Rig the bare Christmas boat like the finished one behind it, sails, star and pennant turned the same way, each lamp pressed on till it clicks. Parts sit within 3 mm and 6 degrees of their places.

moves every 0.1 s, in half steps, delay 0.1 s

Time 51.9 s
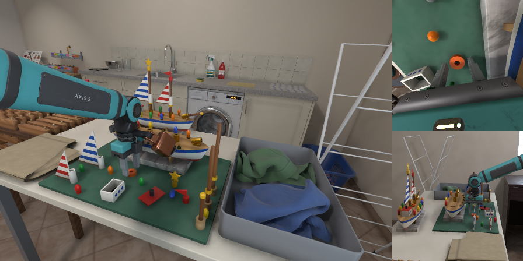C523 R446605391500600500538500592047

R500506497
hold
hold
R500498500
R500498500501500502460
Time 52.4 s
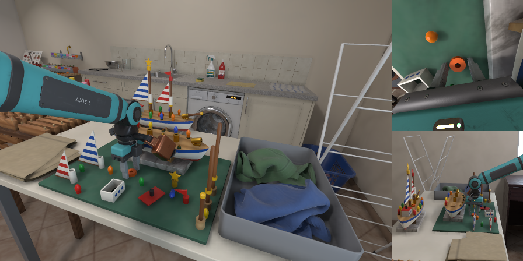C523 R446607391500600500538500592047

R500498500501500502460
R500498497500500500460
R500498497500500500490
R499498498500500500490
R499498498500500500490
hold
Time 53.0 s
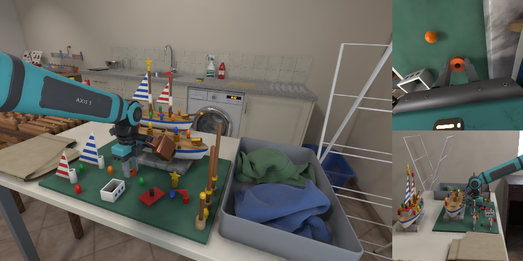C523 R446607391500600500538500592033

hold
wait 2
R499484496
R497466490
R499436481
R502412479
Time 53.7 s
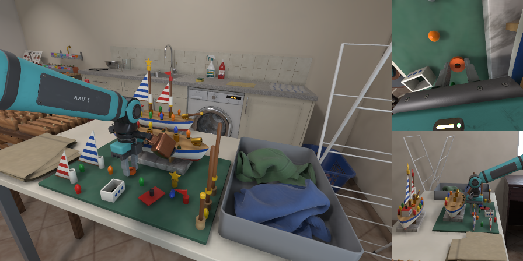C523 R446604390500600500538500592033

R517394493
R531390515
R548402542
R558418562
R565434579
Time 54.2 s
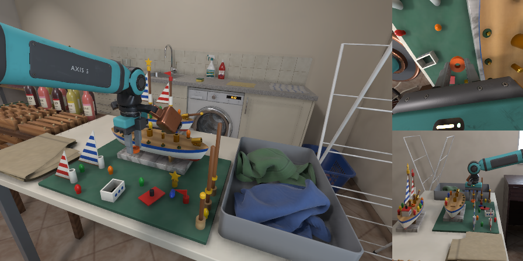C523 R452581393500600500538500592033

R570446585
R572462591
R569478591
R554500574
R538518549
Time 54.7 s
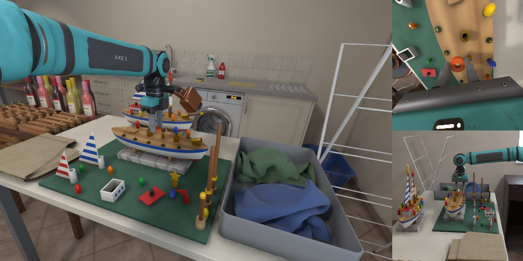C523 R468571413500600500538501592033

R519522523
R506518508
hold
hold
hold
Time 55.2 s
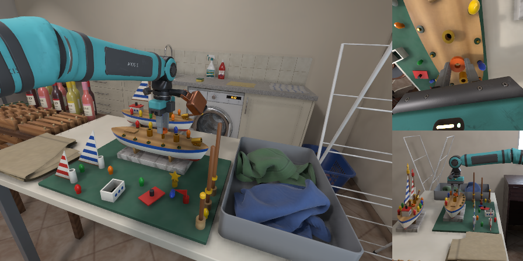C523 R471575418500600500538500592033

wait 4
R499500498
R499504498
R499508498
R500510497
R500516497
R500522497
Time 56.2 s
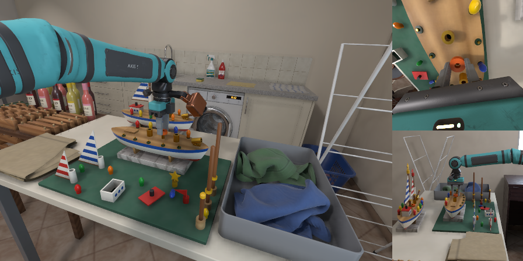C523 R471577418500600500538500592033

R499524498
R499522498
R499512498
hold
hold
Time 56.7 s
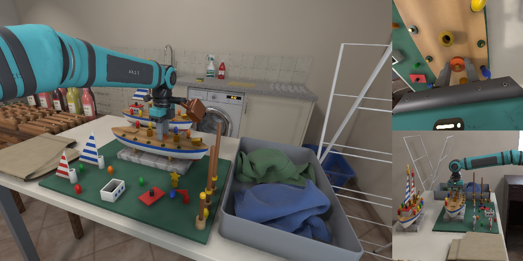C523 R471582418500600500538500592033

R499498498500500500515
hold
hold
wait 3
R500480497
R499464496
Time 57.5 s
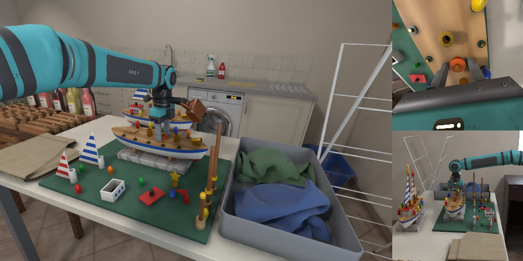C523 R471582418500600500538500592048

R497450485
R491452467
R481468434
R471488402500500500481
R465508382
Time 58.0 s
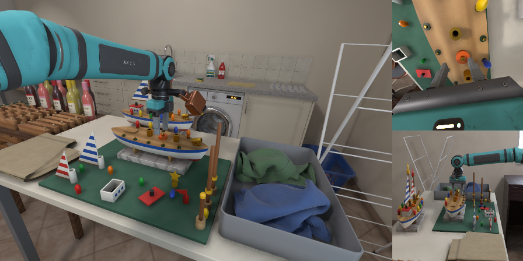C523 R470574413500600500538500592048

R466524379
R466544383
R470558391
R474572407
R481580430
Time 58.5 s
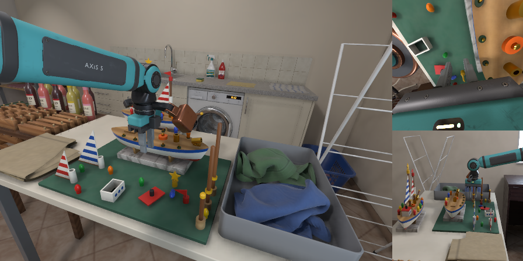C523 R462581386500600500538500592029

R488572459
R494552482
R498528494
R499514498
hold
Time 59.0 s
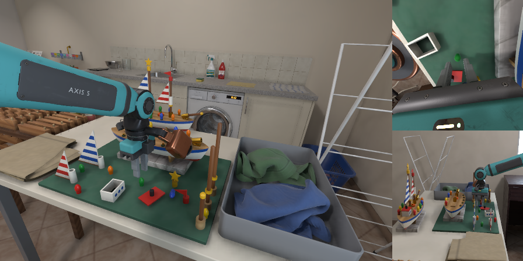C523 R460596377500600500538500592029

hold
hold
R500514497
R500530497
R499540498
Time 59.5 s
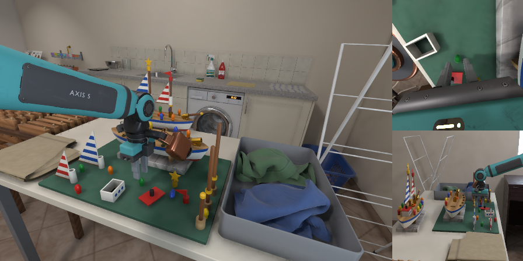C523 R460598377500600500538500592029

R500536500
R499526498
R500516497
R499506498
hold
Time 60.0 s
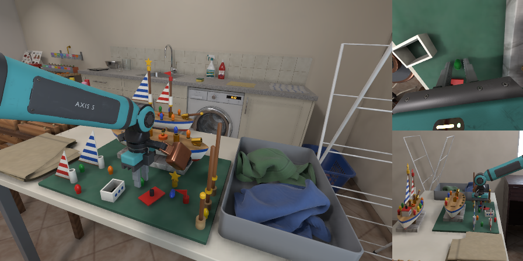C523 R460606377500600500538500592029

hold
R499498498502500499472
hold
hold
hold
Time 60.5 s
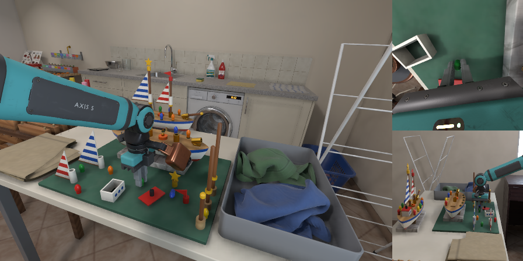C523 R460606377500600500538500592016

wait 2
R500484500
R501464502
R503434515
R505412531
R507402554
R510404572
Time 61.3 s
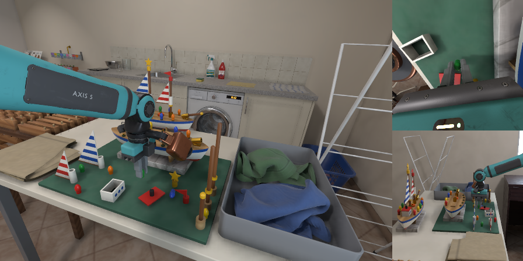C523 R460596379500600501538499592016

R514412587
R514422594
R515432601
R516442607
R518454613
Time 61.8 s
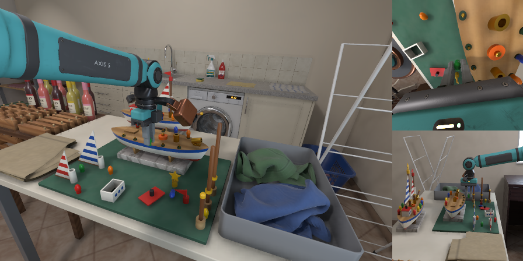C523 R463576399500600500538500592016

R519466617
R519484617
R518502616
R515524591
R509536563
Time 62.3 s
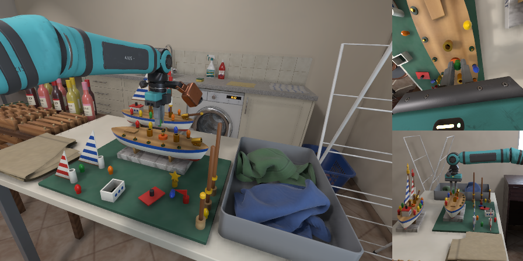C523 R468570425500600500538500592016

R504534529
R502522509
R500510500
hold
hold
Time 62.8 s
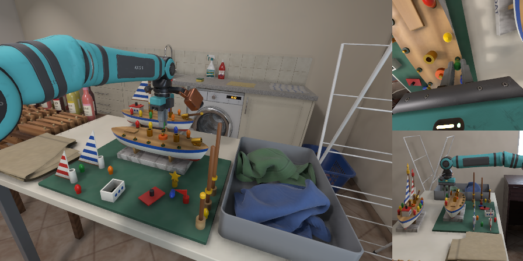C523 R469577434500600500538500592016

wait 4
R500500497
R500502497
R500506497
R499508498
R499512498
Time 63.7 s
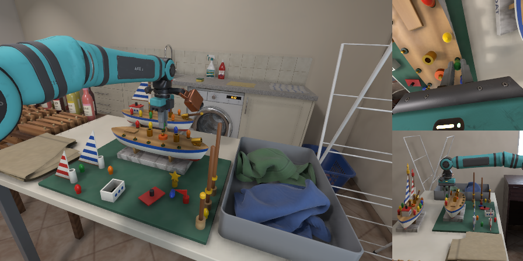C523 R469578434500600500538500592016

R499514498
R500510497
hold
hold
R499508498
R499514498
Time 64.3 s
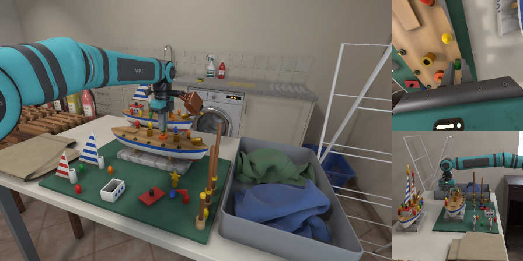C523 R469580434500600501538499592016

R499520498
R499524498
hold
hold
hold
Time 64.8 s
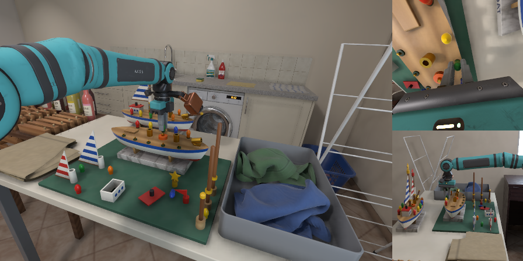C523 R469580434500600501538499592016

R500508497
R500500497498500501512
R499498498
hold
hold
R499494496
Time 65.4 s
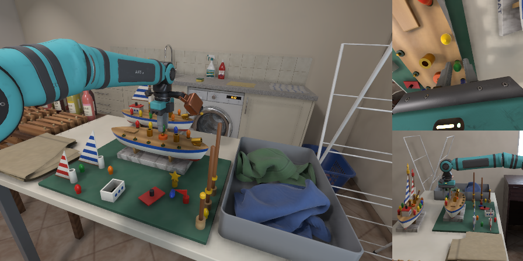C523 R469581434500600500538500592028

hold
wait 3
R499480498
R500464497
R503450490499500498500
R508450477498500497500
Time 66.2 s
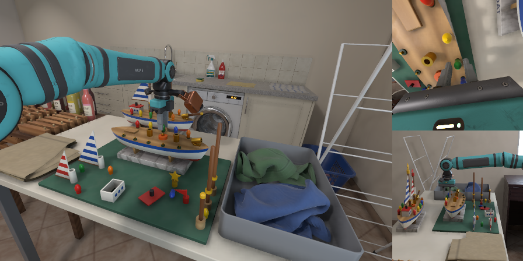C523 R469578434500600500538500592028

R520458446497500492500
R529468412495500486500
R540480386492500479500
R545486375489500475500
R548494373489500471500
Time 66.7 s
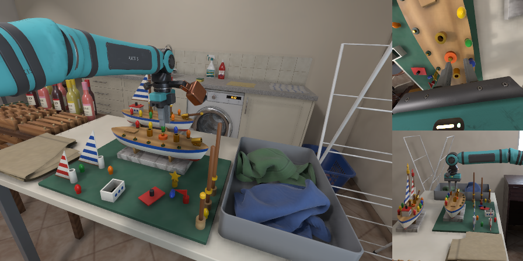C523 R474570420508600497538500592028

R549496370488500469500
R547498371485500466500
R547498371484500465500
R548502373484500465500
R549502370485500466500
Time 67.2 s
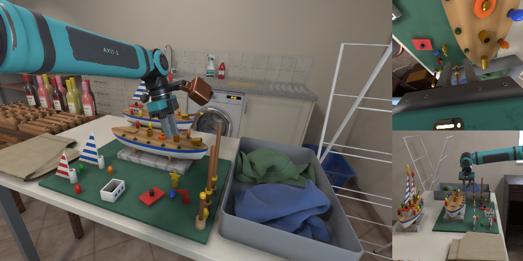C523 R485569391532594487538500592028

R549504370485500466500
R550504372486500468500
R548506373486500468500
R548510376489500471500
R545516382489500475500
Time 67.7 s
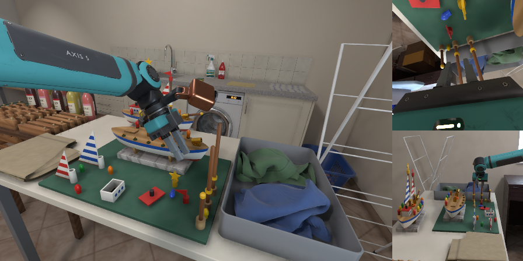C523 R496570361554581478538500592028

R541520398491500482500
R534524428493500488500
R524524458497500492500
R513520481
R504512492
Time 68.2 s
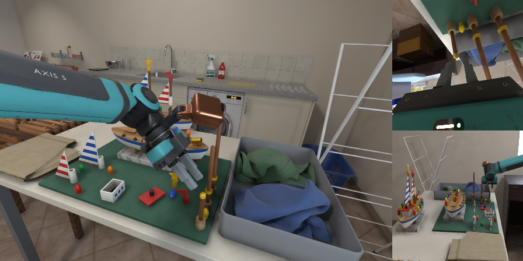C523 R505575341565571474538500593028

R500504497
hold
hold
hold
R505510496
R511524495
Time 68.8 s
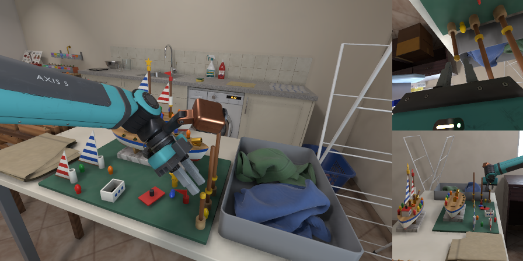C523 R506577340565571474538500593028

R515540494
R517544493
R514540492
R510530493
R505516494
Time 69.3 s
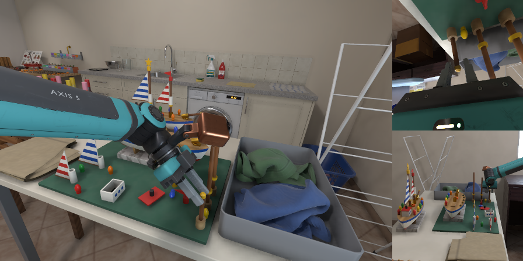C523 R510586339565571473538500593028

R502510496
hold
R502502499
hold
R499498498500500500472
